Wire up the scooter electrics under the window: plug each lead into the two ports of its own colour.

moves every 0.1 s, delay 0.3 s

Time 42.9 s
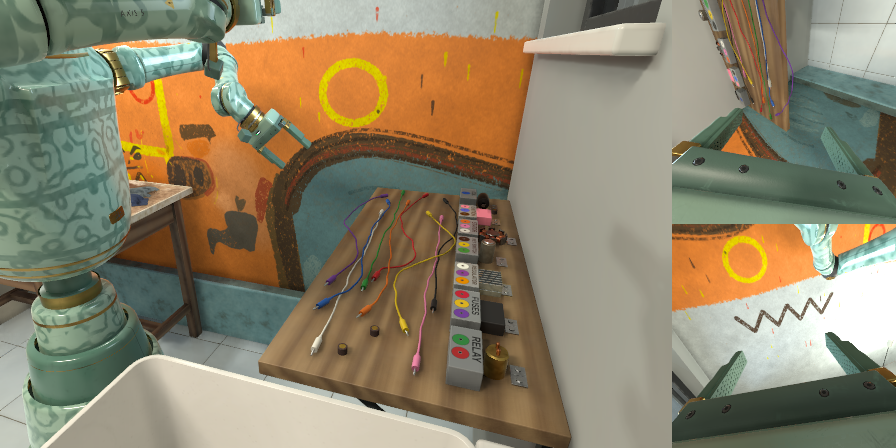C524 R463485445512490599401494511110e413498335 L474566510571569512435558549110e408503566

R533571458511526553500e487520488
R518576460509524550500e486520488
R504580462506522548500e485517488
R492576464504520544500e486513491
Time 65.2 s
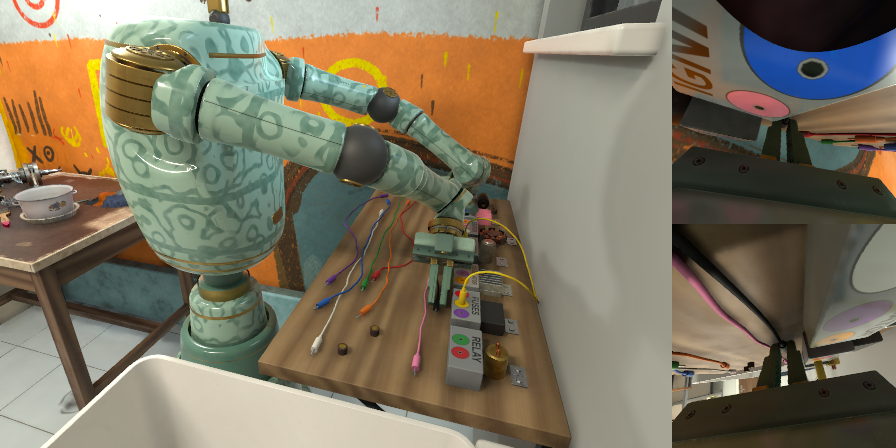C524 R548608400479566428596500472009e510538398 L586607538494567574400500492009e533535525

R503462503505504494500 L502462499495496496500
R505451506508508489500 L504452499490492492500
R510450508512513484500 L508451499484488488500
R513458510515516481500 L511458498481486485500
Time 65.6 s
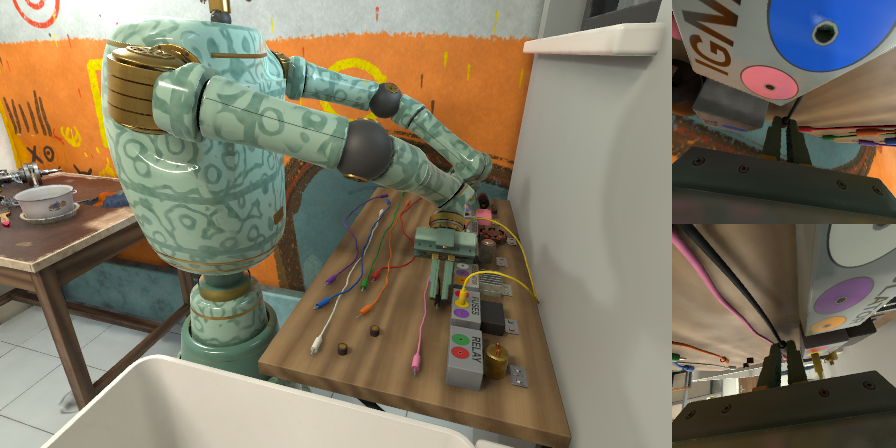C524 R548604400479567429596499472009e511534396 L586603537494567574400501491009e534530527

R515465511516517479500 L514465497480485483500
R517468511516517478500 L515469496479485483500
R517472511516517478500 L515474496479486483500
R518475512516517478500 L517476496478486483500
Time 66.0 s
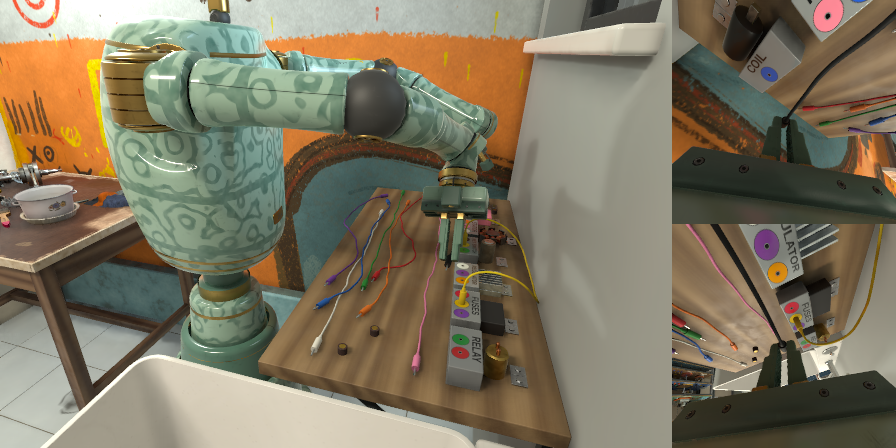C524 R552584404486582444588485455009e513516384 L590584537496582557404514475009e532516540

R519480513517516478500 L517479496478485483500
R519483514516516478500 L517483496479485483500
R518487514516517478500 L516487496479485483500
R517490513516517478500 L515490496479486483500e484501523
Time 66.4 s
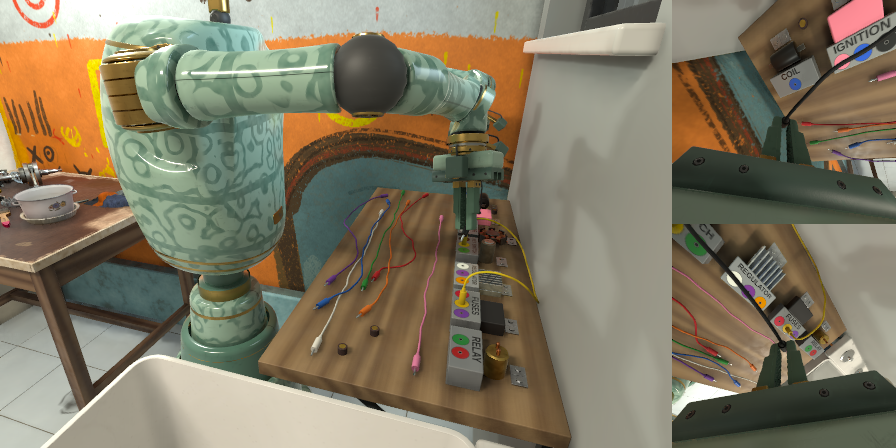C524 R560572408503594467566473430009e510508373 L597572535510595529418524449009e527510551

R516494513516516477500 L514494496479486482500
R514497513516516477500 L512497495478485482500
R513498515516516478500 L508499493478486483500
R513499519516516478500e499518496 L504499487479486483500
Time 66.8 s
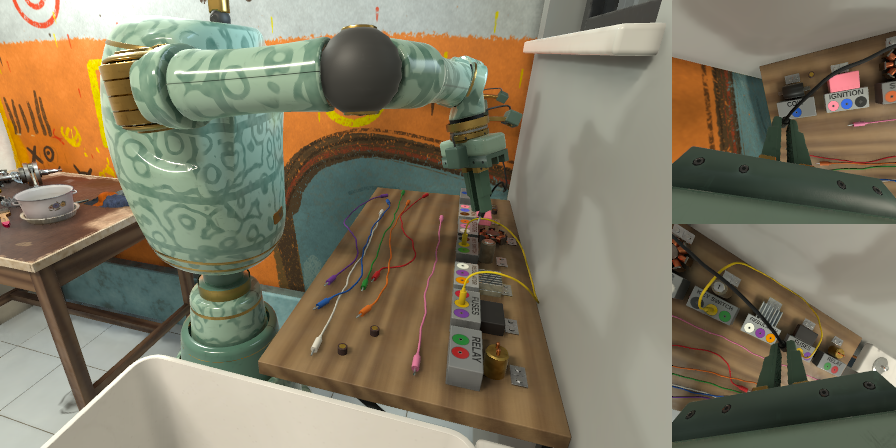C524 R568566414529595486537475410009e508507365 L604566533530595503438522425009e521509560

R515500534514513481500e507518515 L496500471483488485500
R516501547510510486500 L489501455487491489500
R517506554505506492500 L484507445492495494500
R514514553 L480516444
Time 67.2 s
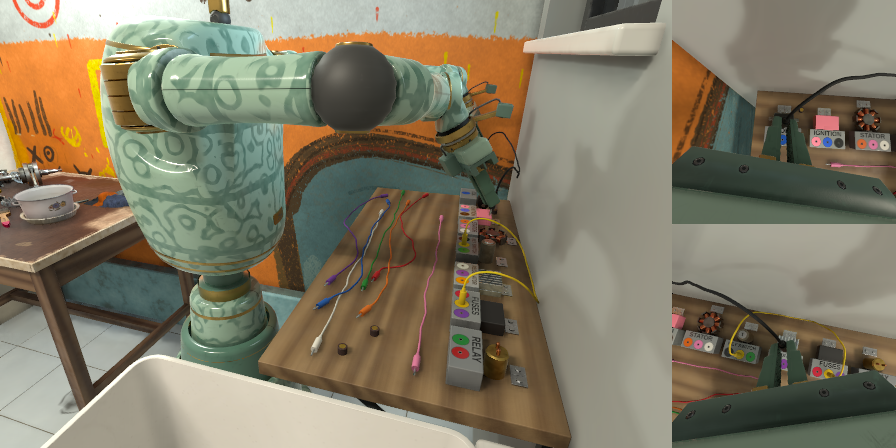C524 R574565421557582497508491401009e506512361 L608565530555582484461508408009e513513570

R505528548500500499500 L475529451
R495539540 L470541462
R486546529 L470547478499501500500
R483545518e498524516 L475545493e497518499
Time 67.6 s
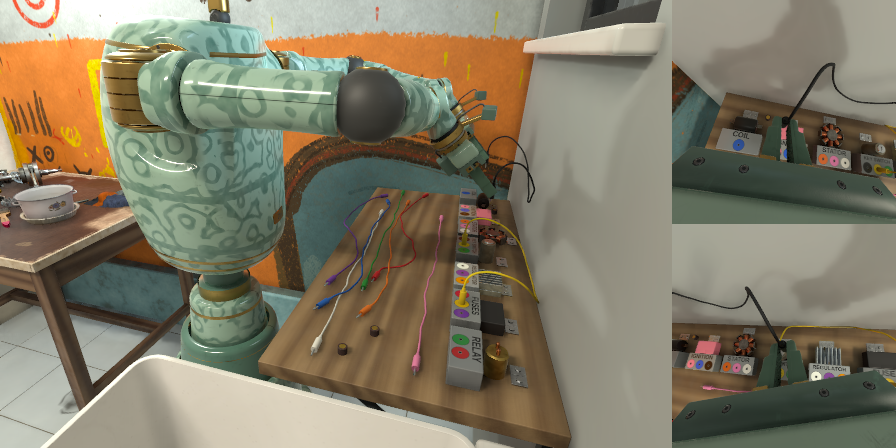C524 R581568443566575499498500400009e512518379 L602569508564574480470500405009e514516568

R486537509e497518509 L484537499
R493525502e498512505 L493525501
R497512500 L498513500
L499504500
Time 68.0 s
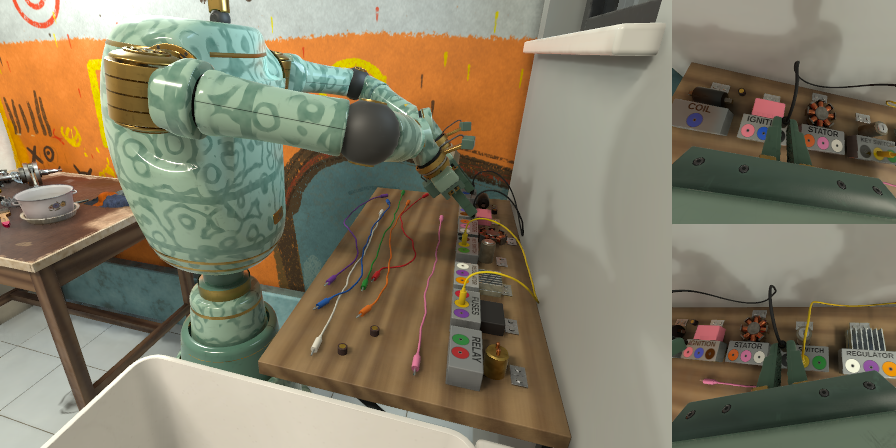C524 R577586456567574499498501400009e512529391 L590587498564574479469500405009e516524566

hold
hold
R500500500
hold
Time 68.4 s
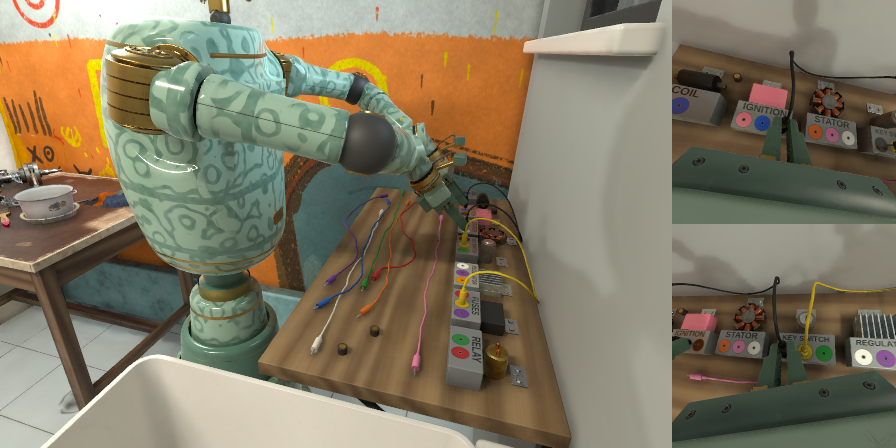C524 R575593457567574499498500400009e512532393 L588595498564574479469500405009e515527565

R500501500
R500503500 L501501501500499500500
R501504499 L501503501
R501504499 L501504500
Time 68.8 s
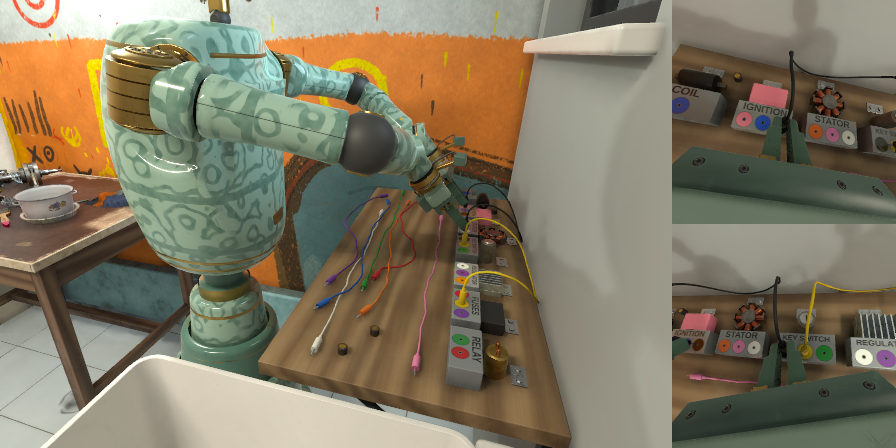C524 R575593457567574499498500400009e512532393 L588595498564574479469500405009e515527566

R500504499 L500504500
R499505500 L499504500
R499507500 L499506500501500501500
R499509500500500501500 L500509500
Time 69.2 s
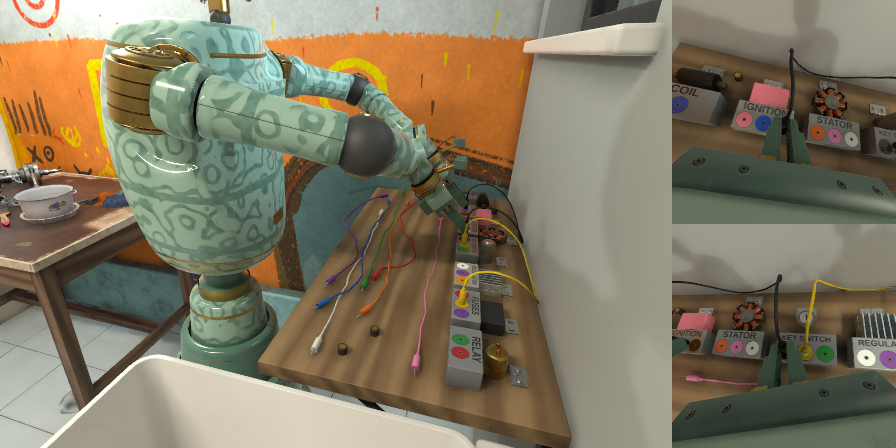C524 R575595457567574499498500400009e511533393 L589596498564574480470500405009e516528565

R499512499500500502500 L500512500501500502500
R499514499500500503500 L500513501501500502500
R499516499500500504500 L500515501501500503500
R499516499 L499515501
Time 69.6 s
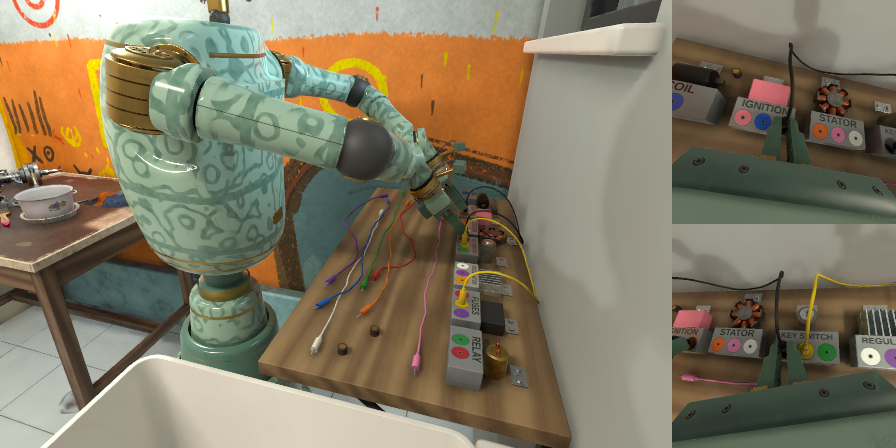C524 R575597457567574499498501400009e511535394 L589599498563575480470500405009e516529564

R499517499 L499516501
L500516501501500504500
R500517499500500506500
L500515501
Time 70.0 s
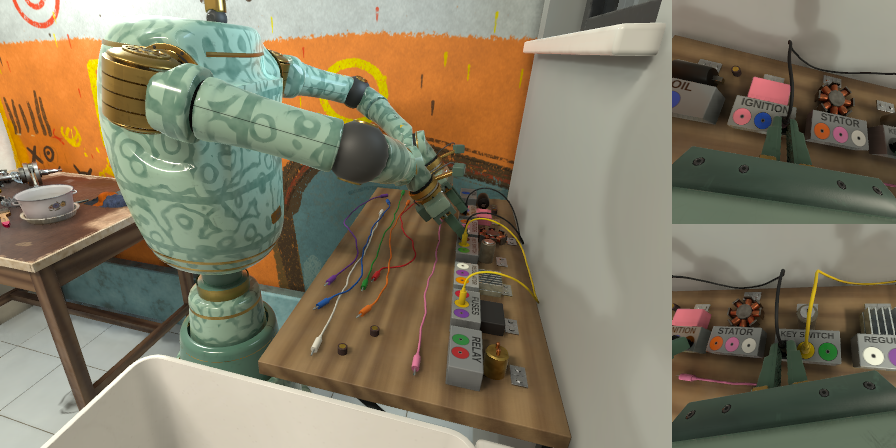C524 R575599457568574500498501400009e511536394 L589600498564574480470500405009e517530563

hold
hold
R500511499500500503500 L500508501501500502500
R500505499500500502500 L500503500500500501500
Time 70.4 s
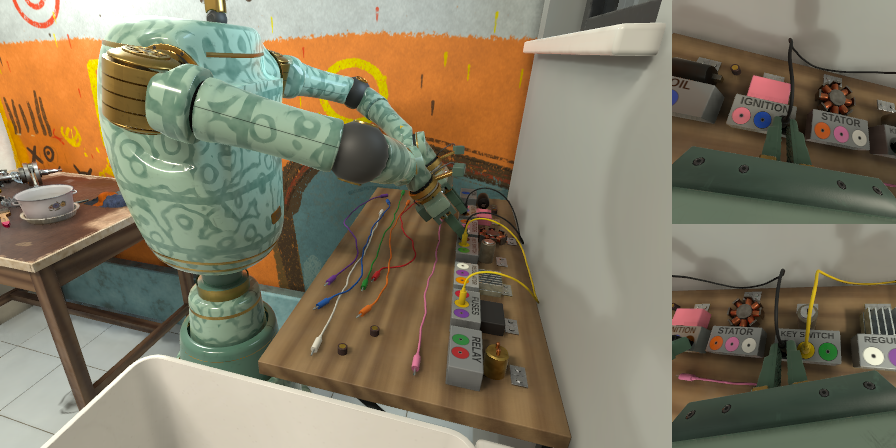C524 R575599457567574500499501400009e511536395 L589600498563575480470500405008e517530563

R500502500500500501500 L500500500500500500500
R500500500500500500510 L500498500500500500510
R500499500500500500508 L500498500500500500509
hold
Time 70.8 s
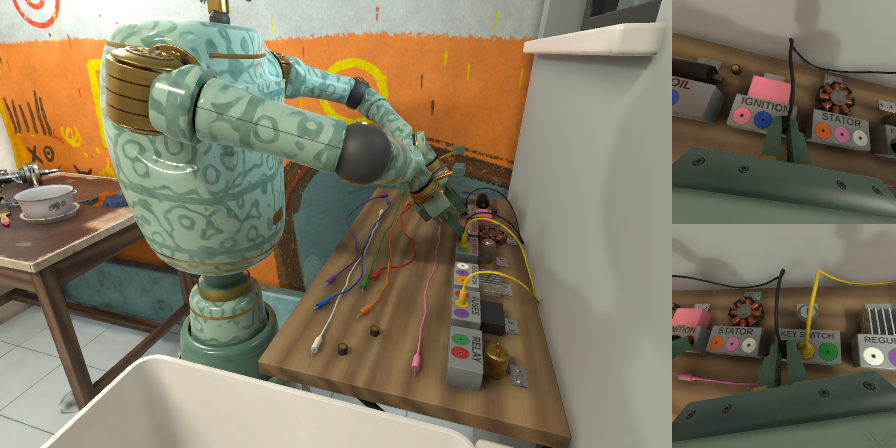C524 R575599457567574500499501400009e511536394 L589600498563575480470500405009e516530564

hold
R499499500 L498499500
R494494500 L494494501
R488487500e502490494 L488486503
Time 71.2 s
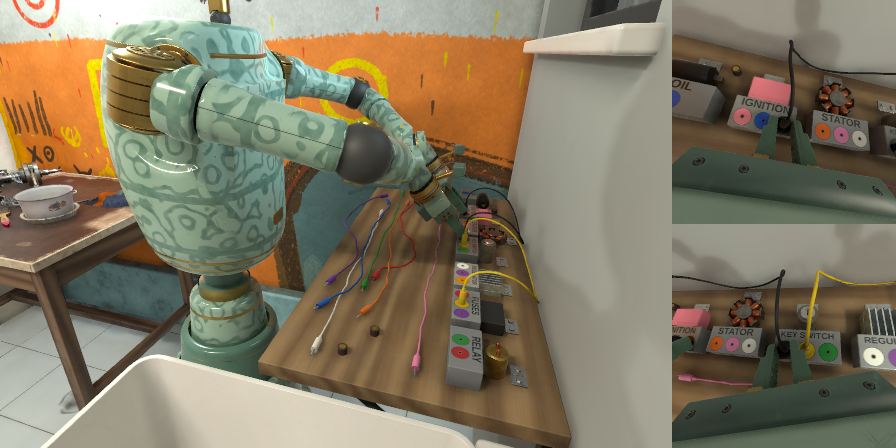C524 R575599457567574499499501400017e511536394 L589600498564575480470500405019e516530564

R478478501e503485491 L479477507
R469472504 L470471512
R461471512 L461469518
R456473520 L456472524
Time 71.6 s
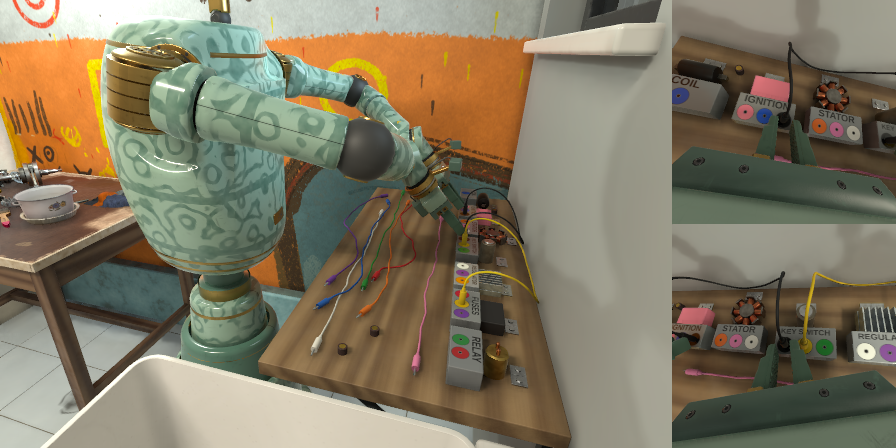C524 R572595457567574500499501400017e511534392 L585596499564575480470500405018e514529566

R453478526e503488519 L454476528
R452482529 L452480530
R455485528 L455483528
R460487524 L461486525500500500500
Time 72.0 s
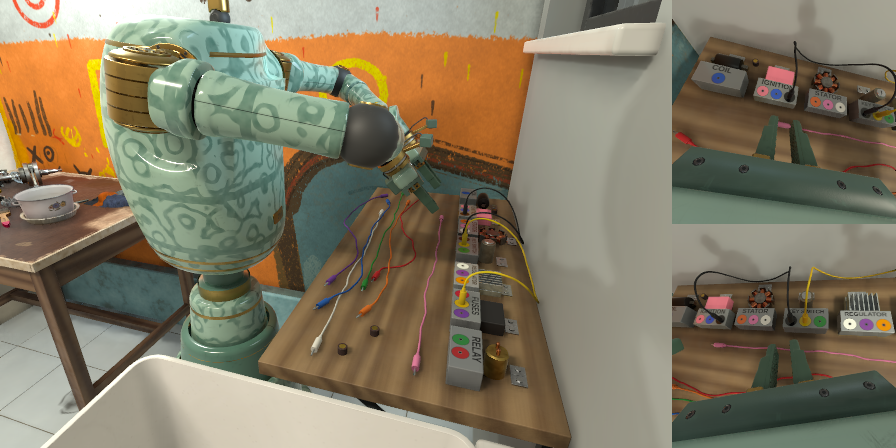C524 R555583463567574500499501400017e512529391 L569584508564575480470500405018e502523578

R471491518 L472490518
R481494512 L482493512
R491497506 L491497506
L497499502
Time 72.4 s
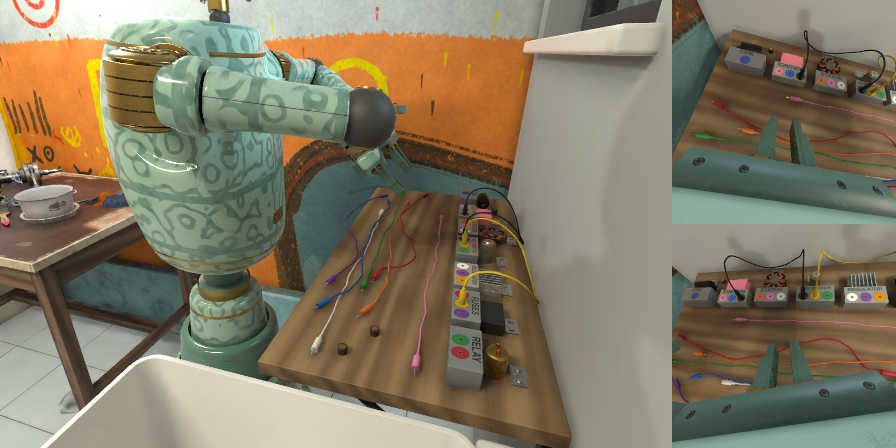C524 R537577473567574500499501400017e513525402 L551577519564574480470500405018e481517588

hold
hold
B500500501
B501501510
B502503526
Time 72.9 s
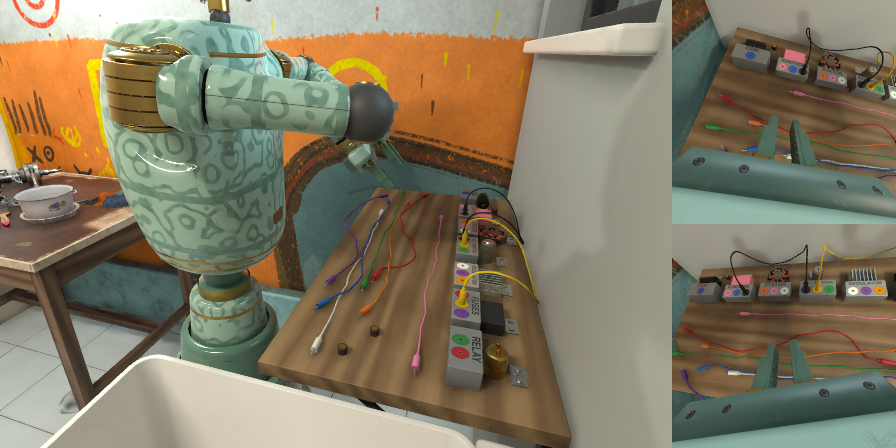C524 R534576475567574499498501400017e512523406 L547575521564574480470500405018e473515590

B503504543
B503505555
B504506562
B504506563
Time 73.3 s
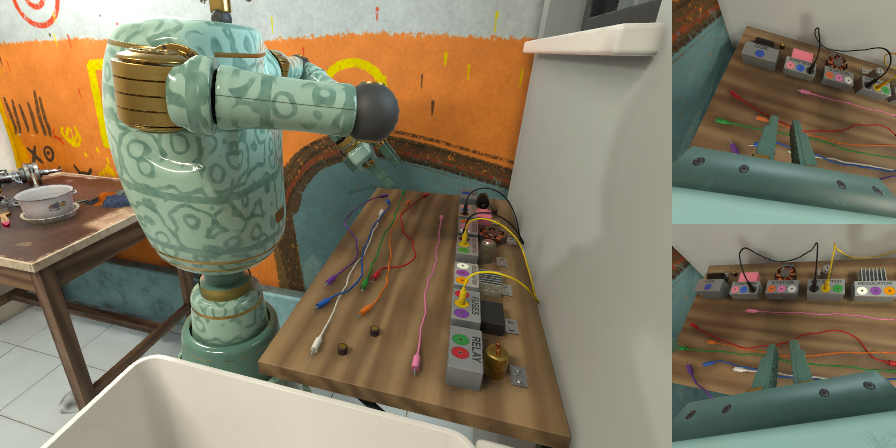C524 R533576481567574503504501400017e515523409 L545575528565575484475500403018e469515592

B504505558
B503504546
B502503529
B500501511
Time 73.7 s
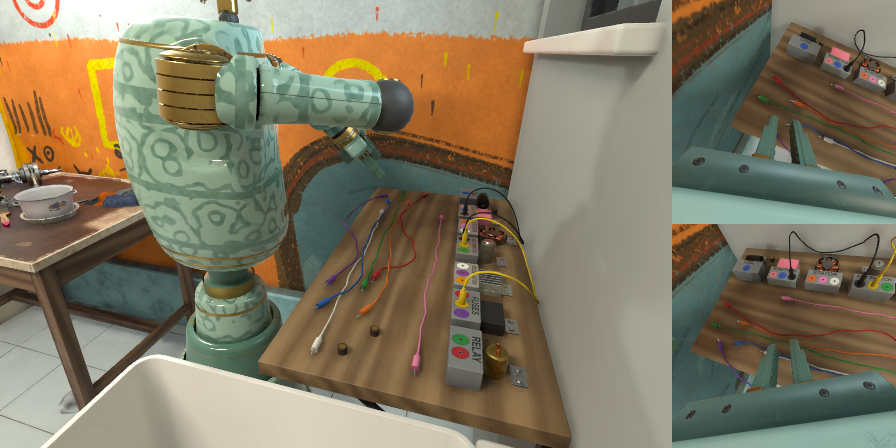C524 R529576501565574515522501402017e524523427 L532576549567574496493500400018e447515598

hold
hold
hold
hold
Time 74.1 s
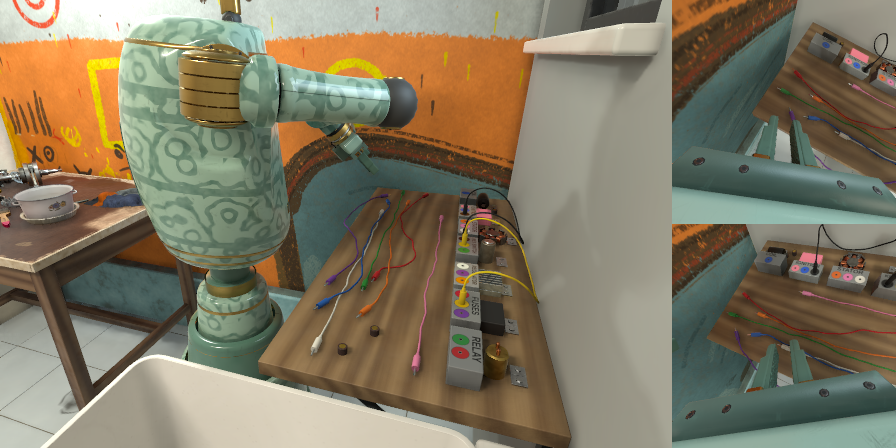C524 R526576509564574520529500404017e527523437 L526576557567574500500500400018e434515600

R500501490500500500504 L503501495500500500504
R501503477499499501500 L507503489501501501500
R502506461497498503500 L512506482504504503500
R502509449494496506500 L516509478508508506500
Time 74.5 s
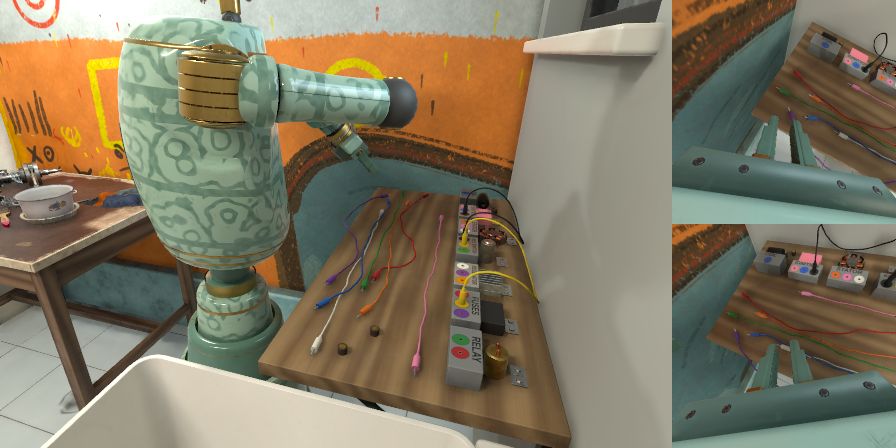C524 R526576509564574520529501404019e527523436 L526576557567574500500500400018e434515600

R502510443489493511500 L518510475513513509500
R502510440486491514500 L519509474517517512500
R502509442485491516500 L518508476519519514500
R502508445484490516500e502498448 L517508477520520514500
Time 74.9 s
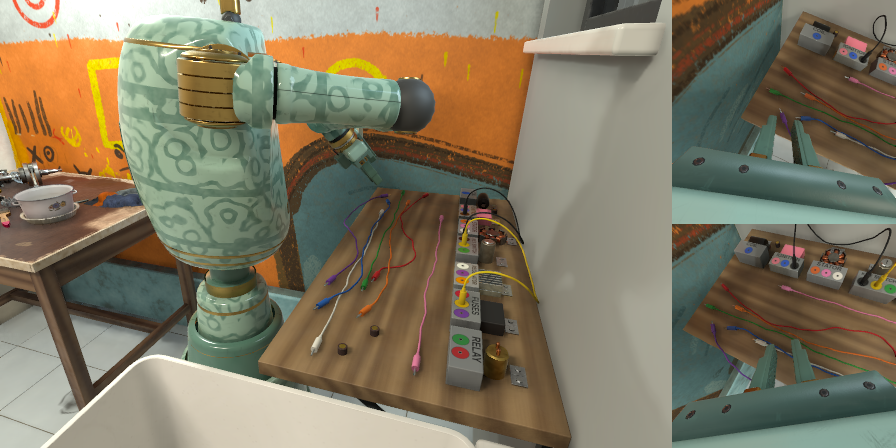C524 R527579491558579518533497406021e532523424 L532579549562579501491508401022e447518600

R502507447484490516500e498500453 L517507478520520514500e558497476
R502508447484490516500e496498456 L517507478520519514500
R502507447484490517500e494497461 L517507478520519514500
R502507446483489517500e493496465 L517507477520520514500
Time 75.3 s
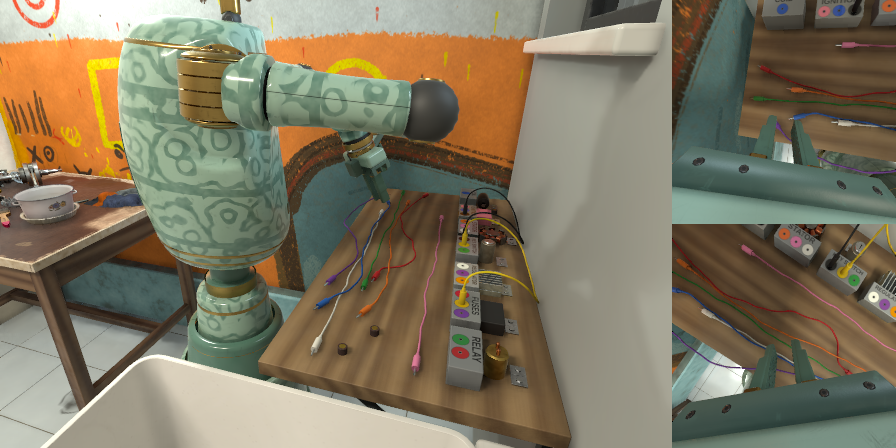C524 R528583467537593506549486414021e535522400 L539583539546588509460530414022e472522595

R502507447483489516500e492497470 L517507477519520514500
R502508446483490516500 L518507477519520514500
R502508448484490517500 L518507477519519514500
R503507447484489517500 L518507476520519514500
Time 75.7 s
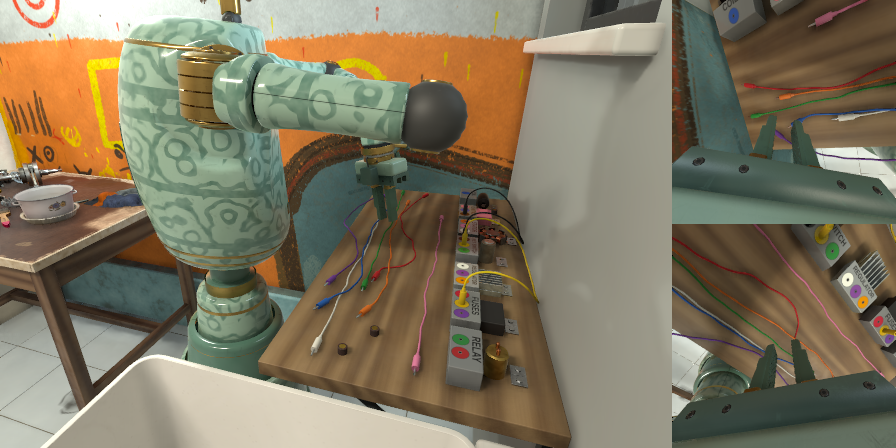C524 R529586444515598487566480427021e532521382 L547586529532591525430541441022e495520581

R504507447484489516500 L518507476520520514500
R503508447483490516500 L518508476520520514500
R503509448483490516500e495503490 L517510476519520514500
R503509449484490516500e495506491 L517510476519520513500
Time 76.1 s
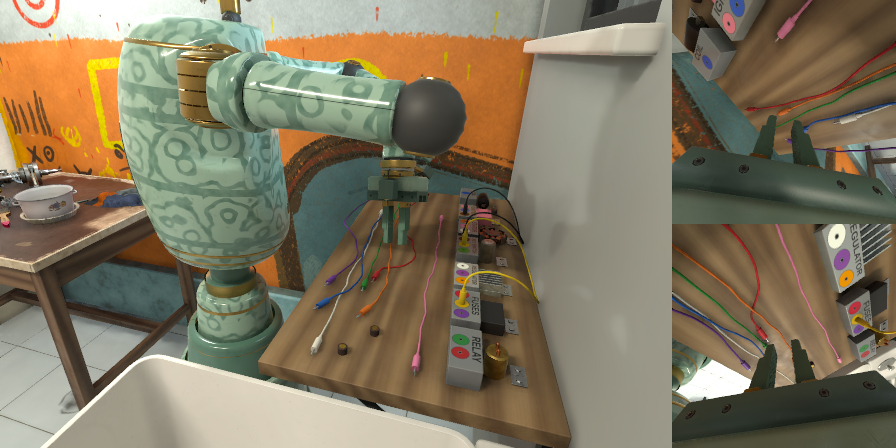C524 R530589422496594466580483443021e529520372 L555589519522587543409535476022e511519561

R503512446484489516500 L518512475519519513500
R504514442485490515500 L520513473518518512500
R504515442488492511500 L519514474513514509500
R503514446492495507500 L517514476508510505500
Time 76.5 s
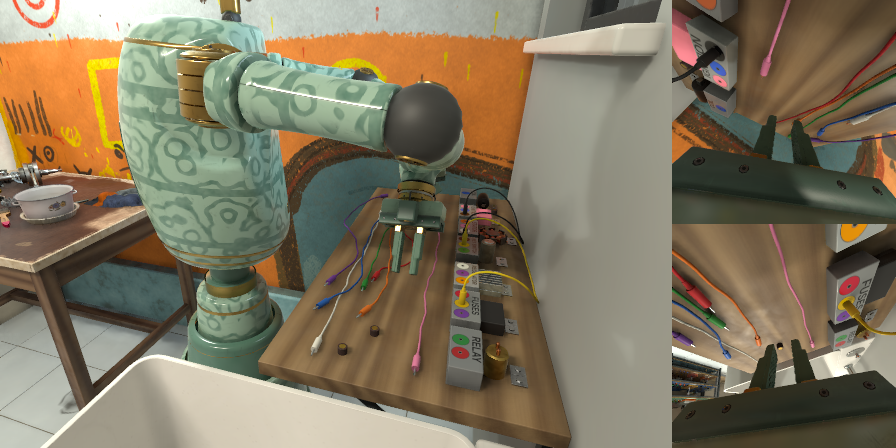C524 R532593399482580443591491459021e526521366 L563594509520576561402516513022e519523538

R502511458495497504500e484512479 L513512482504505502500
R501507472 L508508488
R500503486 L504505495500501499500
hold
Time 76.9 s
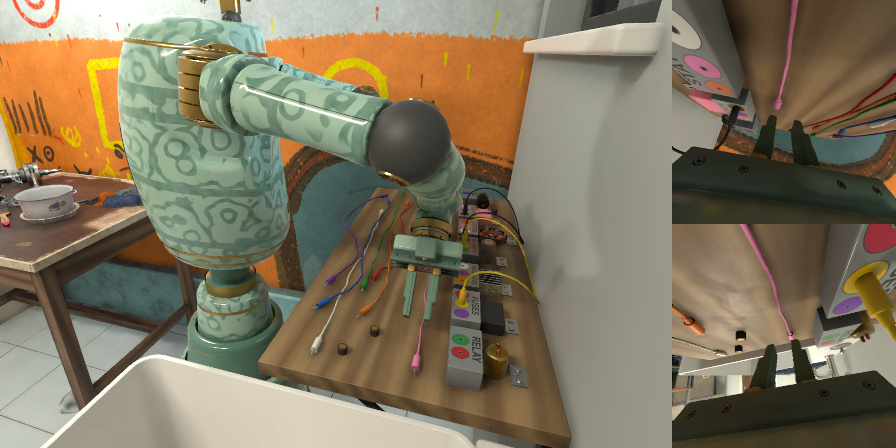C524 R533600376477568430595500469021e521524359 L571599498523568570405499532022e519533515

R500500500
R500500500
R499500499 L500499501
R498501496 L502500505500499500500
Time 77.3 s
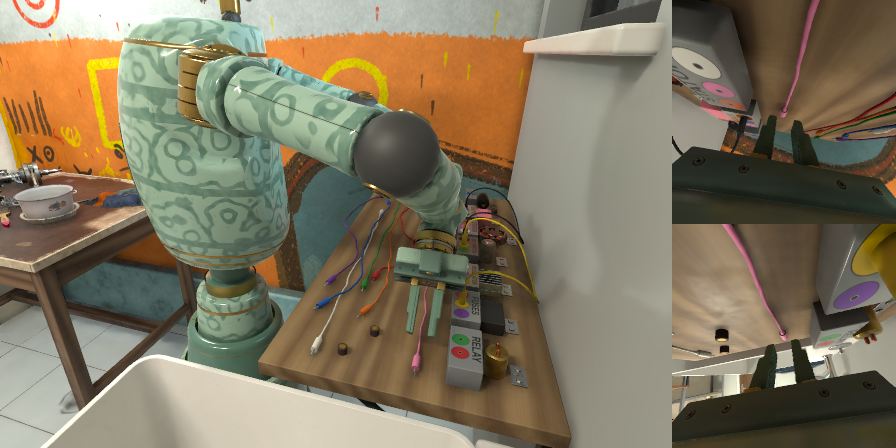C524 R534601371477567429595500470021e518527355 L572601496524567570405499533022e517536509

R496502491 L503501510
R495504486 L504504514500498499500
R494506483500501500500 L505506516
R496509487 L504509512500499500500
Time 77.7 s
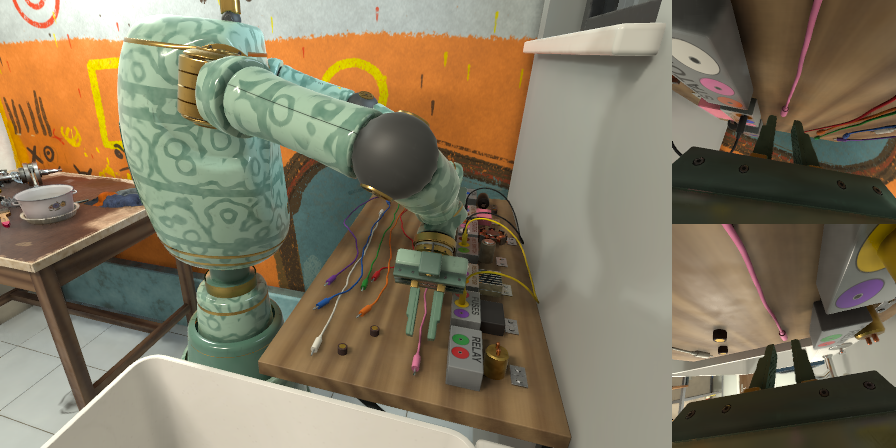C524 R533602369477567429595500470021e517527354 L573601497523567570405499532022e517536509

R498511494 L502510506
R499510499 L500509502
R500507500 L500507501
R500504500 L500505500
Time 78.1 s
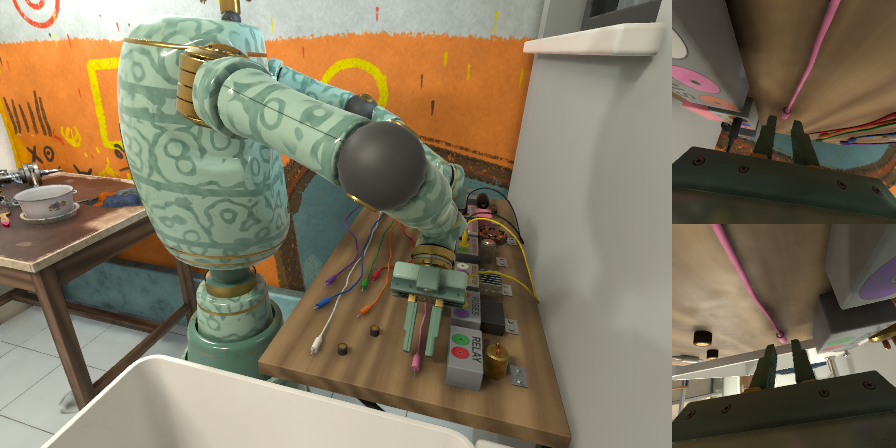C524 R532605364477567430595500469021e513529350 L575604503522567571405500530022e517538512

R499503500 L500503500
L499501500
hold
hold
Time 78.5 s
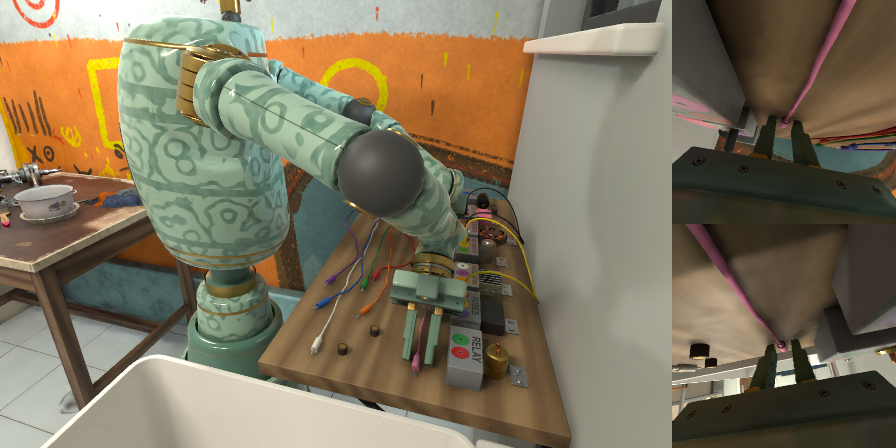C524 R532608364477567429595500469021e513531351 L575607503522567571405500530022e516540510

R499502500500500500478 L499501500499499500478
hold
L500501500500500500500
R500502500
R500496500501500500500 L500495500
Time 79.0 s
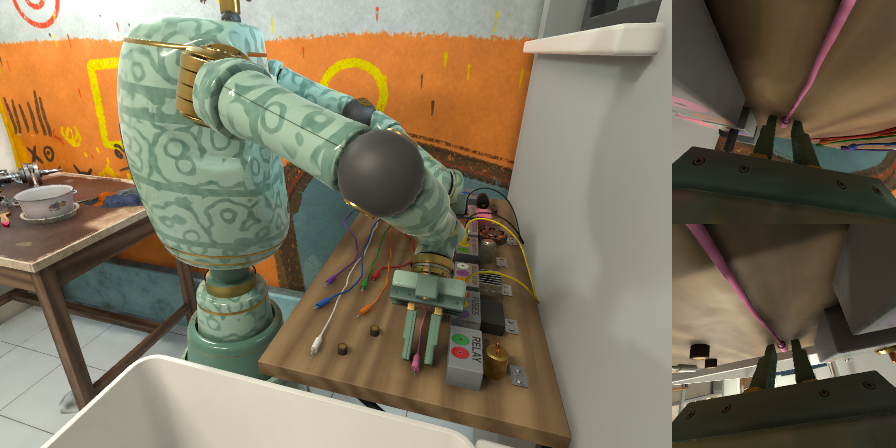C524 R532608364477567429595500469011e514531351 L575607503522567571405500530020e516540510

R500485500 L500485500
R502469503503502497500 L502469501496497498500
R505455507506506492500 L504456502491492495500
R510452510509509488500 L508452504485487492500
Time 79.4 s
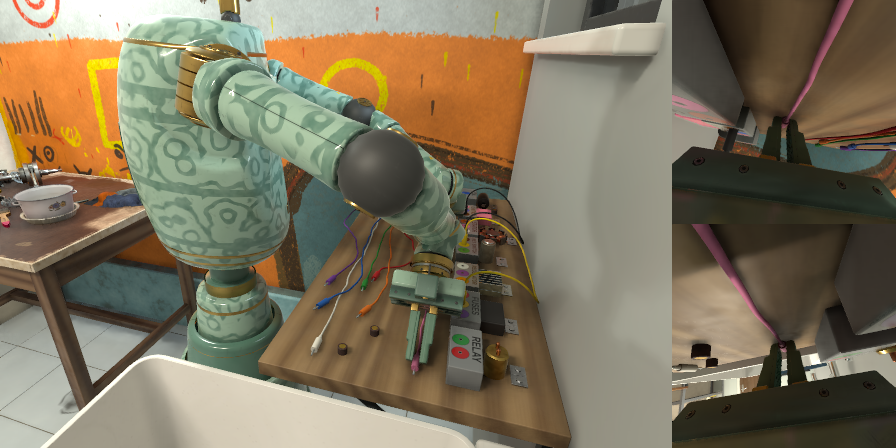C524 R531607364477567429595500469009e514531351 L575607503522567571405500530009e516540511

R514457511512512484500 L512457505481483489500
R517463513515514481500 L515464505478481488500
R518468514515515480500 L516469504477481488500
R520471515515515480500 L518471504477481487500e499479526
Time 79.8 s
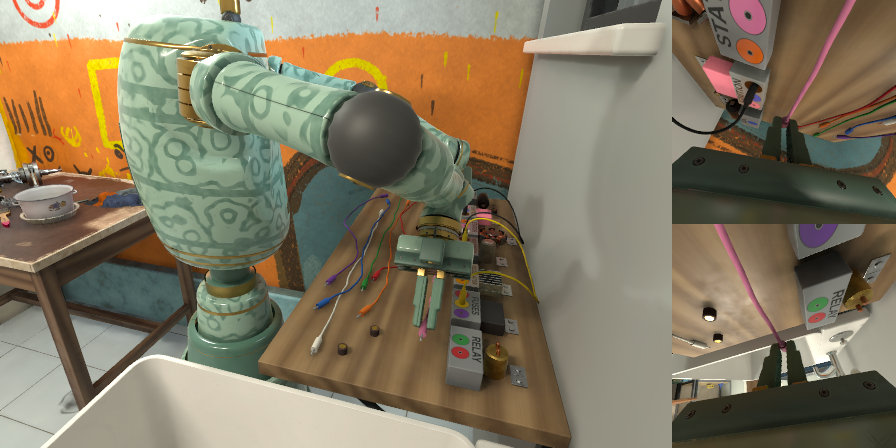C524 R534591366480575437592493462009e510520345 L577591504520574564402510520009e520529520

R522475517515514480500 L519475505477481487500
R523479518515514480500 L519479506478481487500
R523481519515514480500 L519482506478481487500
R523484519515514480500 L518484505477481486500
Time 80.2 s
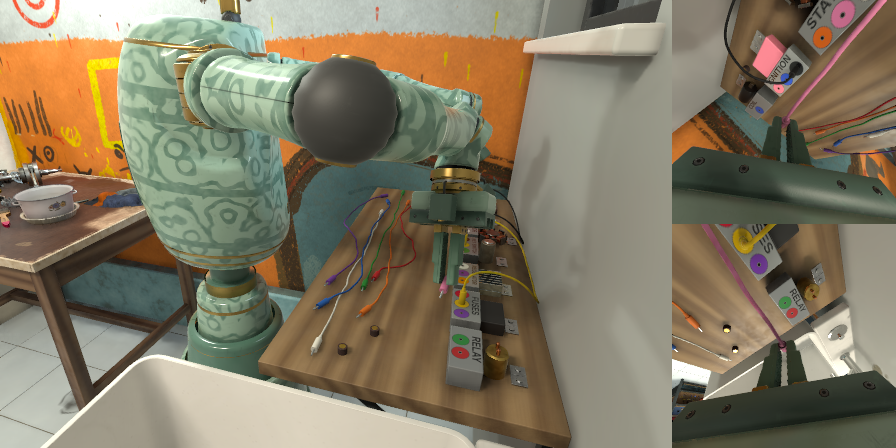C524 R542577372492591459577479440009e503513339 L584577505520588542405529485009e521519531

R522488520515514480500 L517487504477482487500
R522491522516514480500 L516490504477482487500
R522493522516514480500 L515494504478481487500
R520496523515514480500 L513496503478481487500
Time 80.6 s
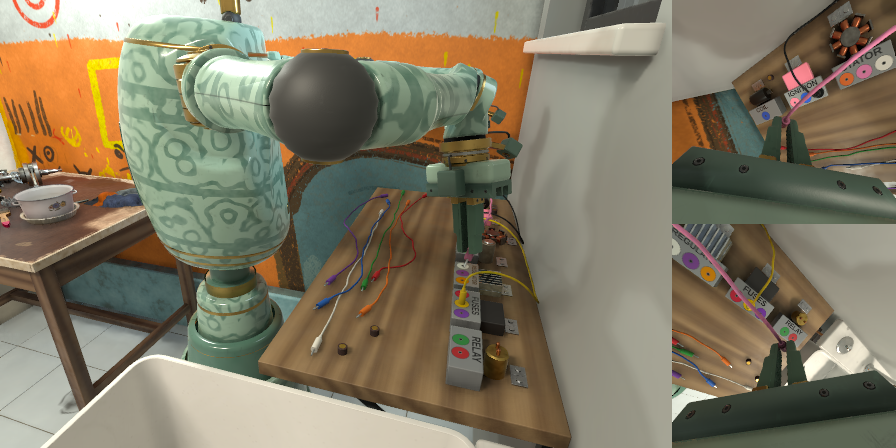C524 R552569380514597479556475421009e498512336 L592569507529594519421534449009e519516542

R518498524515513480500 L511498501477482487500
R519500531515513480500 L509499501478482487500
R521500543514514480500 L508499502478482487500
R521501554512511484500 L505500502482485489500
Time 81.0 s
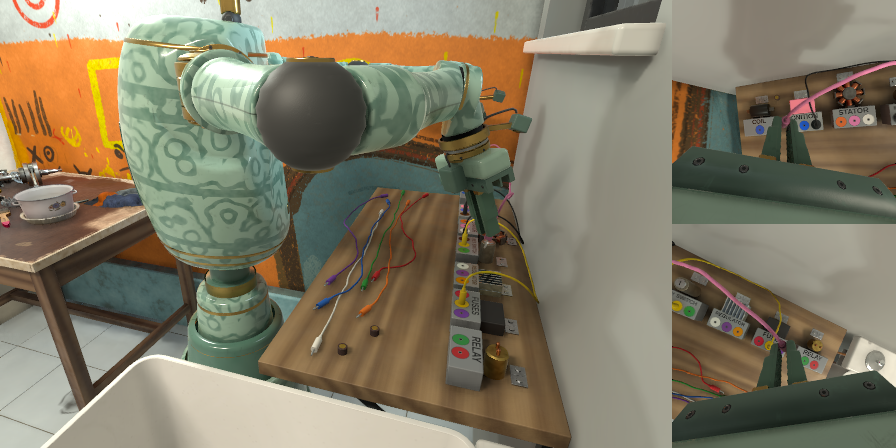C524 R561566390539592495530482406009e496514335 L599566509544590498446525419009e515519552

R521501561508507489500 L503500502488491493500
R520501564504504493500 L501500500494495496500
R519501566 L500499499497498498500
R519501565 L499501500
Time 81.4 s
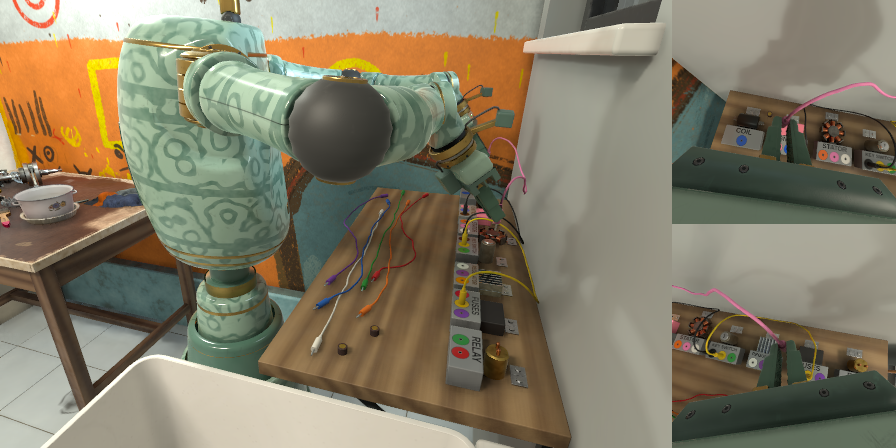C524 R570565407562578503509497400009e505518340 L602565509562577485472504404009e510525561

R519503566500500500500 L499503501
R517509564e527505561 L498509501
R514517562e520508561 L496517501
R509525561e513514560 L492524501
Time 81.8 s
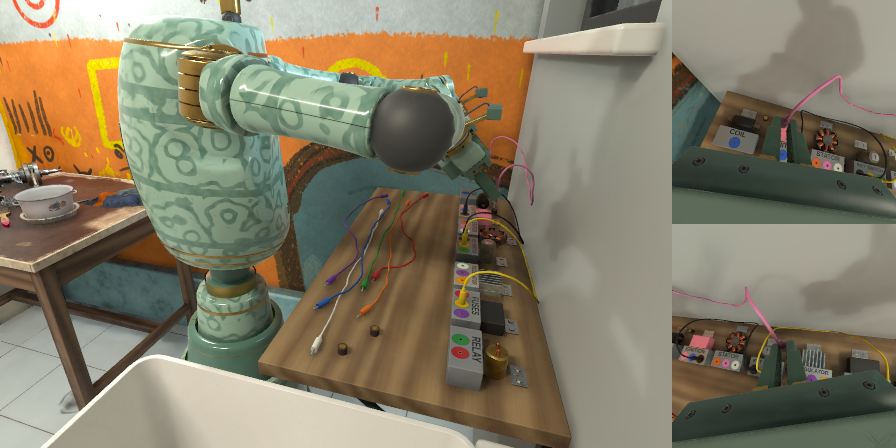C524 R579566434567574504505500400009e524521363 L603565509565574484476499403009e509527563

R503531559e507519559 L487530503
R495537550 L483536505e490515509
R488543535 L480542506e489517509
R486540519 L483539504
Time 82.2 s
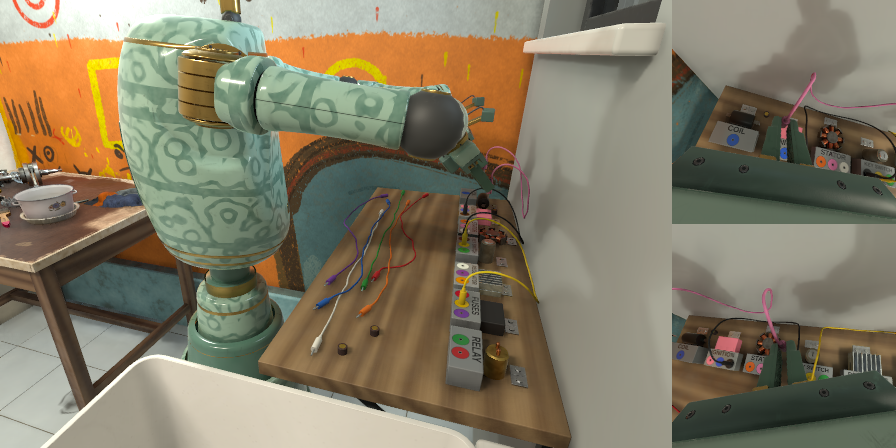C524 R586572461566575503505500400009e533525389 L601573510565574484476499403009e508530563

R490533508 L489531502
R496520501 L496517500
R498509500 L499507500
hold
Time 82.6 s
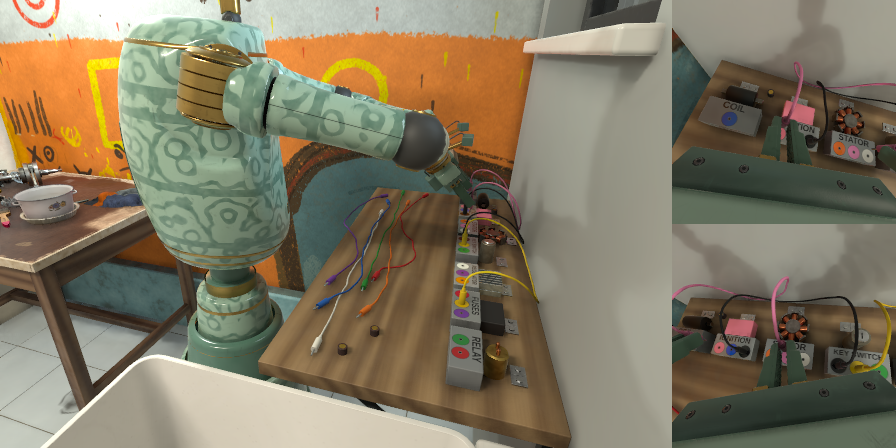C524 R583589477567574504505501400009e532535405 L594589512565574484476499403009e503538567

hold
hold
hold
R500501499 L499502499501500500500
